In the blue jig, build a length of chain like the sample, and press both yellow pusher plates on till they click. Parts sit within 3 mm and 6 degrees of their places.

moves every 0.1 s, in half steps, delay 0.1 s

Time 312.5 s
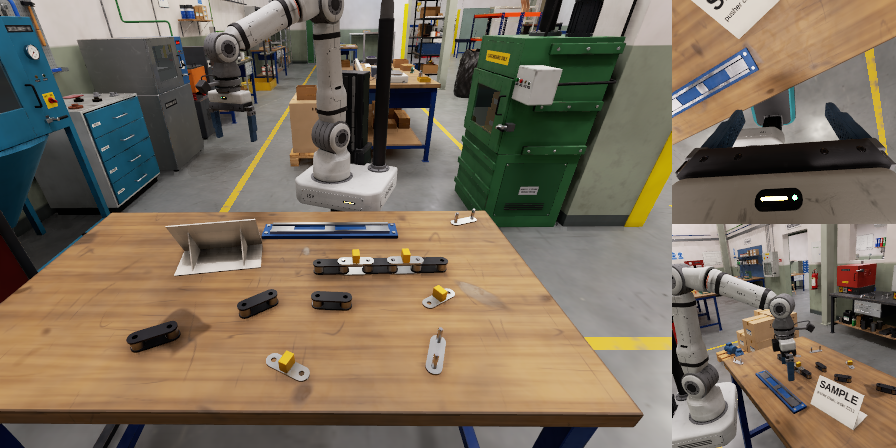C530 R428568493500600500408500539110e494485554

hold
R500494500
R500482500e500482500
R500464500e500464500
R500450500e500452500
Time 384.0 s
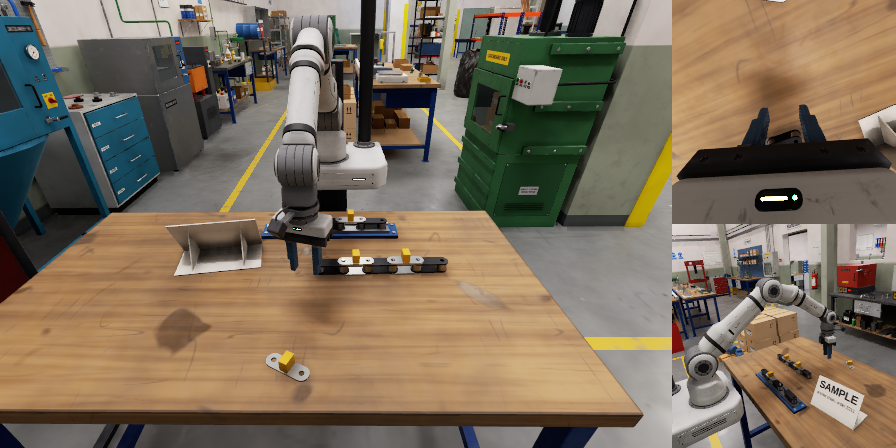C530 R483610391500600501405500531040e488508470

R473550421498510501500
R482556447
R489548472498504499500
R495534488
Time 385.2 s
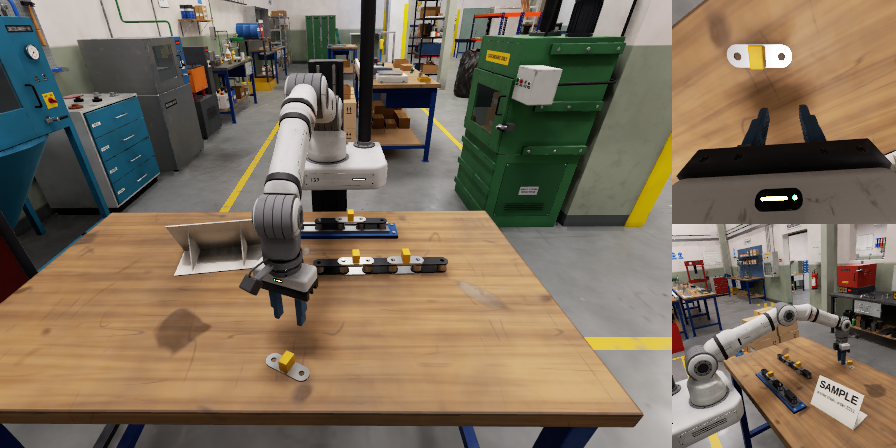C530 R476623370500600500408500540040e484534457

B529500499
B533500499
B533500499
B530500499
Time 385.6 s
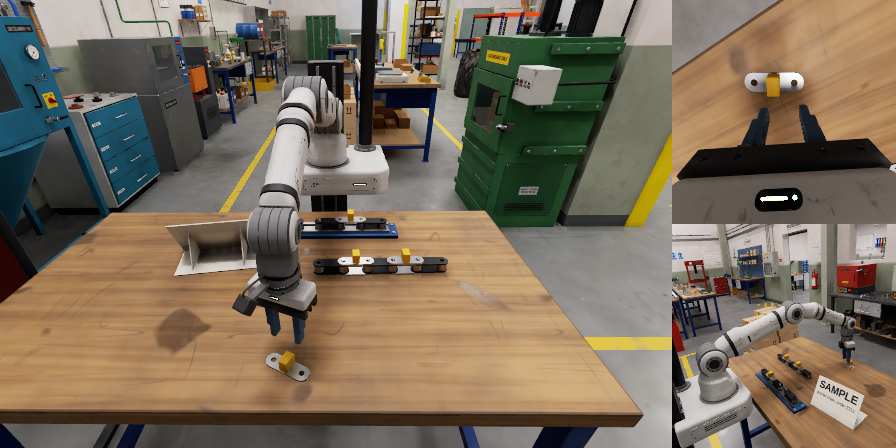C530 R476624358500600500408500540040e484534447

B523500499
B513500499
hold
R499496504
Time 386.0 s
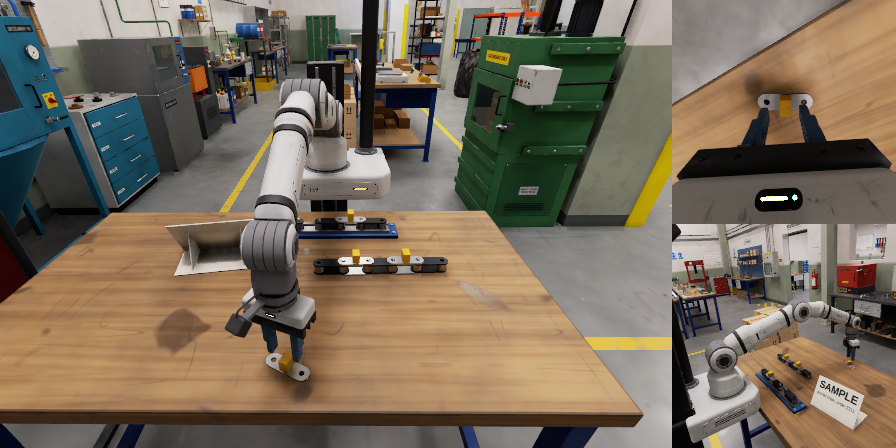C530 R476624350500600500408500540040e484534438

hold
hold
hold
hold
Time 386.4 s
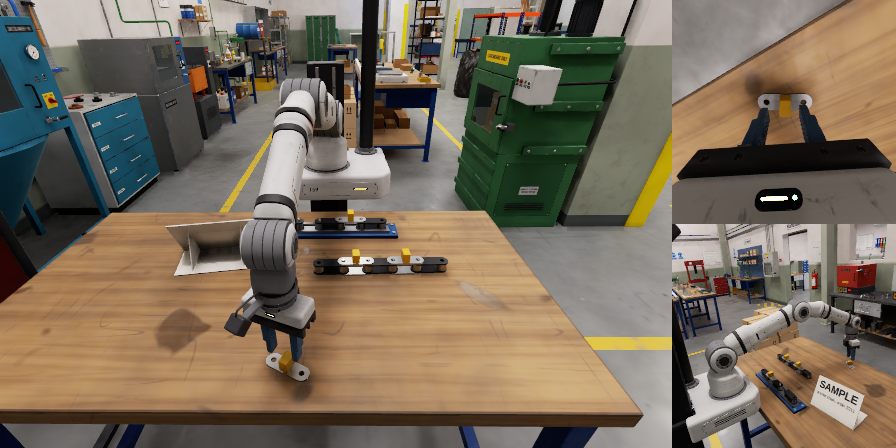C530 R476624350500600500408500540040e484534438

R499502502500504500500 B500500500
R499508504500508500500
R500516506500512500500
R500524506500514500494
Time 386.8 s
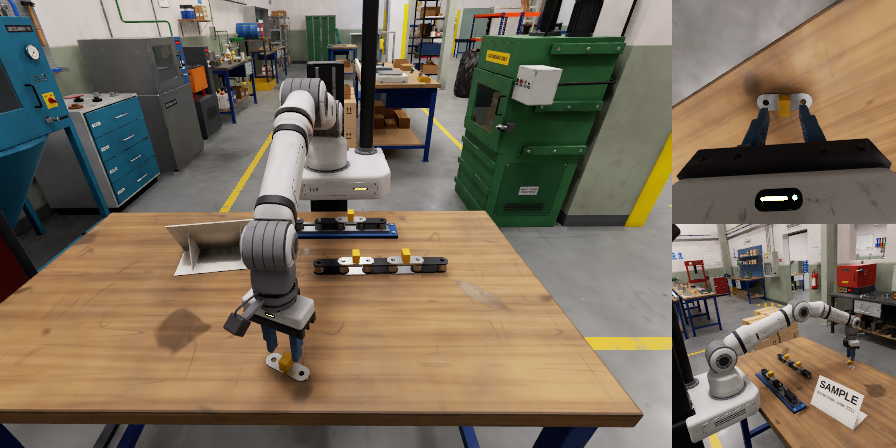C530 R476625351500600500410500543040e484534438

R501532502500510500500
R499538502500504500485
R500534500
R500522500
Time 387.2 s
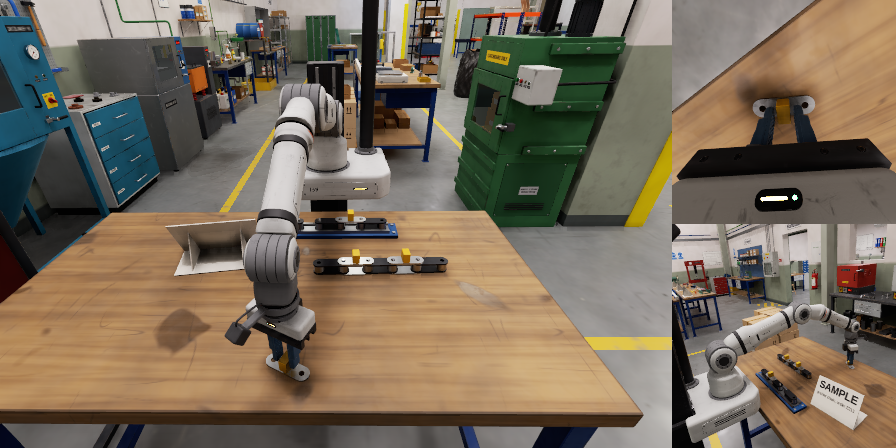C530 R476631351500600500412500548026e484537437

R500510500
hold
hold
R500500500500500500475
hold
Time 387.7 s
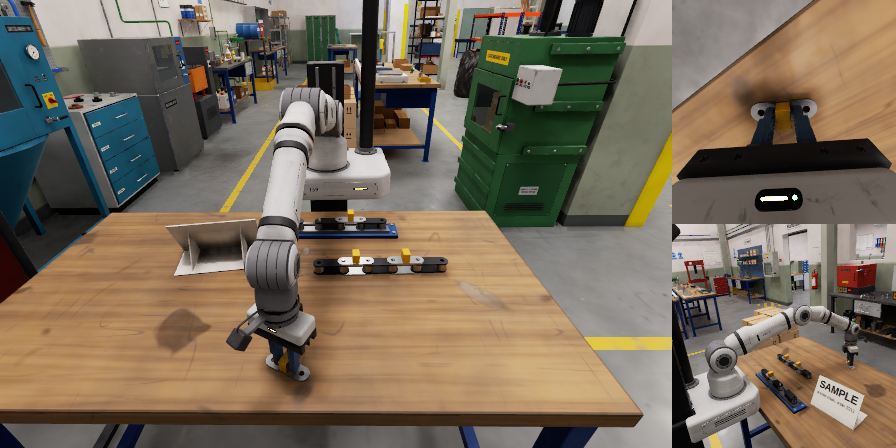C530 R476634351500600500412500548025e484538436

hold
R499498502
hold
hold
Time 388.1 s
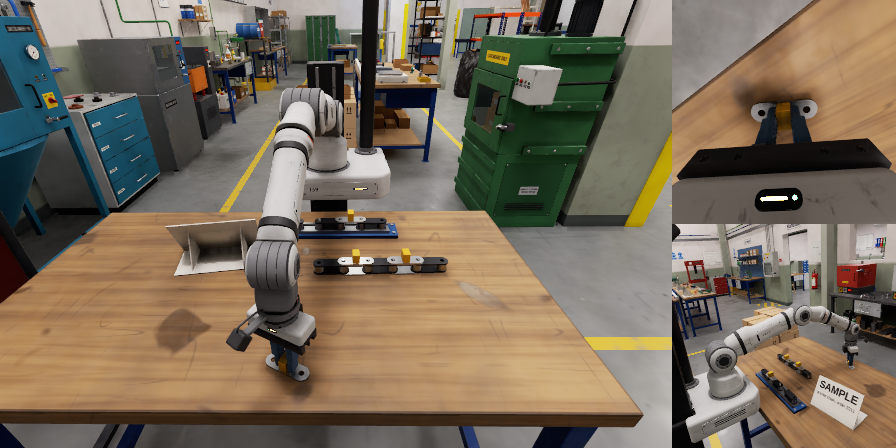C530 R476634351500600500412500548017e484538436

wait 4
R501498498
hold
hold
hold
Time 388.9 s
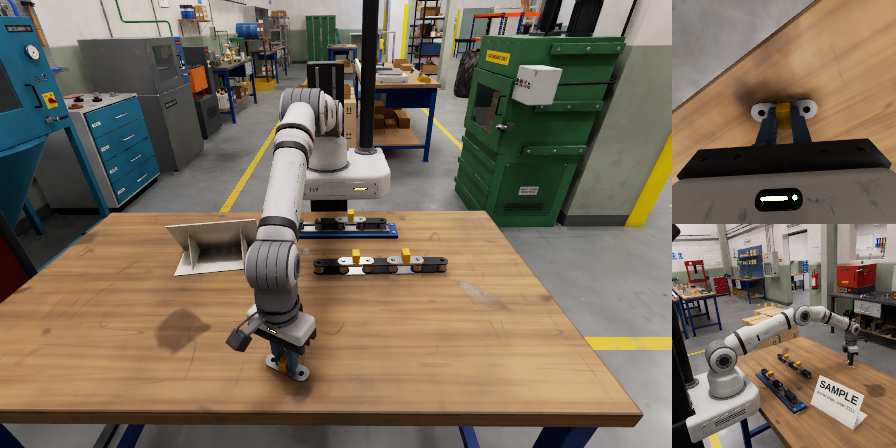C530 R476634351500600500412500548017e484539436

R501482502
R501462504
R501436517500496500500
R500422535500492500500
R502422565500488500500
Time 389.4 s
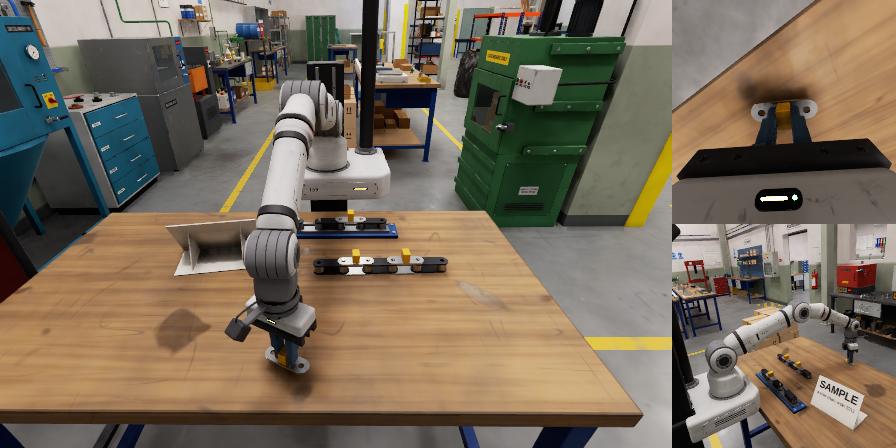C530 R476627352500600500412500547017e484533438

R502436592500486500500
R505458612500484500500
R504476620502484501500
R504490622502484501500
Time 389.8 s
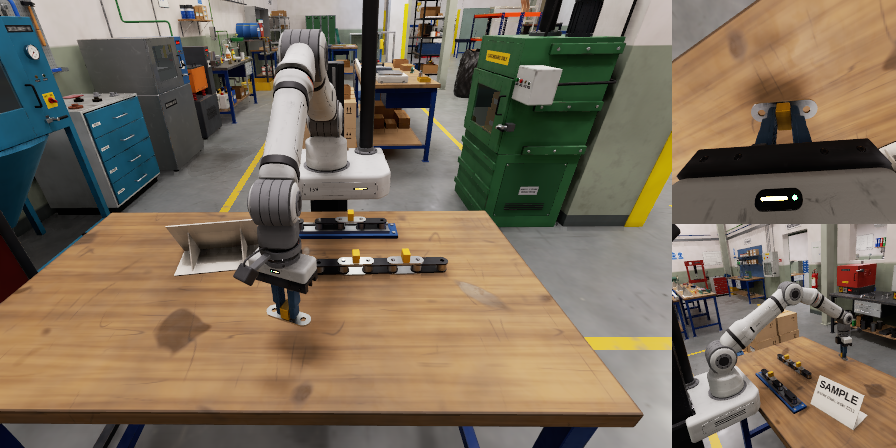C530 R476614369500600499408500539017e484509449

R504496622502484501500
R506500623502484499500
R506500623502484499500
R504500622502484501500
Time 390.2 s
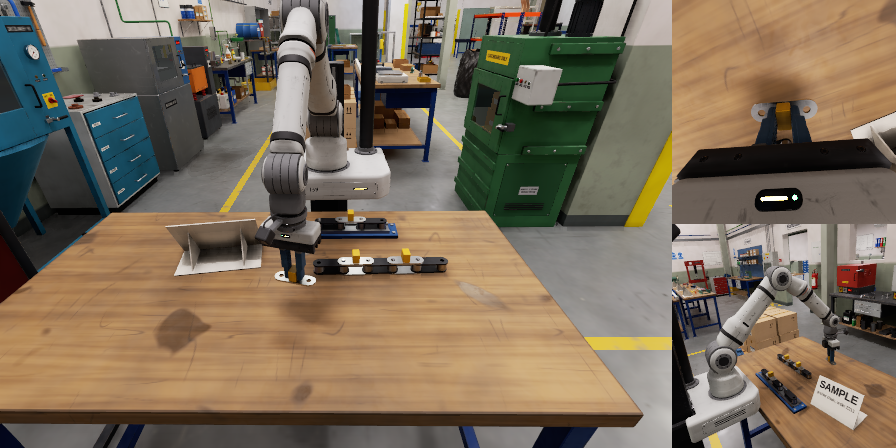C530 R477613393500600499404500528017e485493463

R504498622500484500500
R504498622500484500500
R504498622502486501500
R504502620502486501500
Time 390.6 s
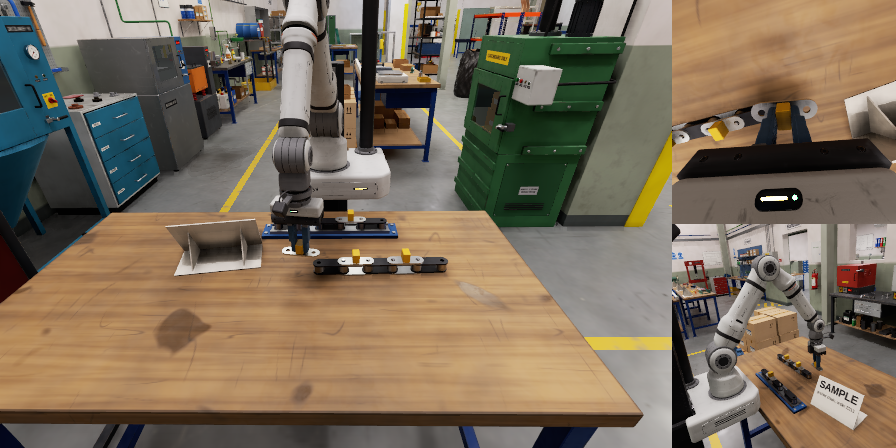C530 R478614418500600499401500517017e486482476

R505506618502484501500
R503512605500486500500
R502516586500488500500
R502518557502492499500
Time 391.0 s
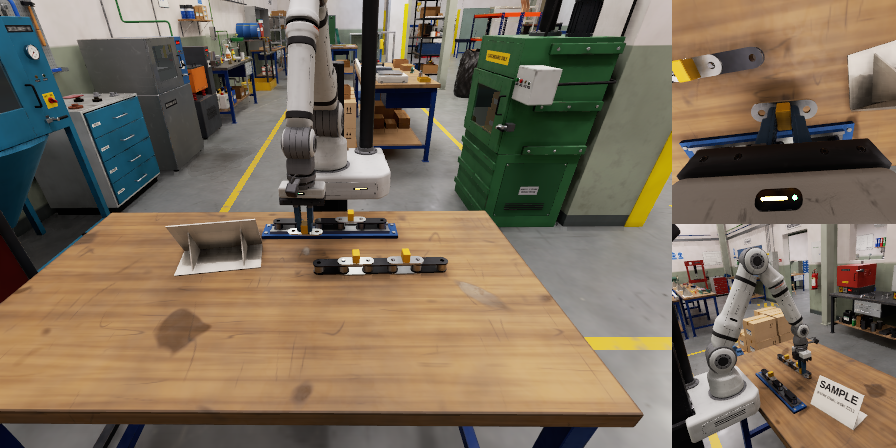C530 R479615442500600499400500506017e486475487

R502518530
R501512511
hold
hold
